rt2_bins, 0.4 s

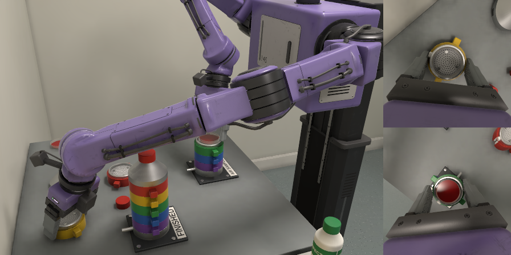R 352 75 917, 26 30 -92, 75 -66 0, 69. L 719 187 820, 27 -29 -92, -74 -67 0, 78. Base. Camera 654 843 1331, -28 -86 -43, -95 31 0

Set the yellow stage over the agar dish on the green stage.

0 128 128 128 128 128 128 67 128 128 129 128 128 128 52 128 128 128
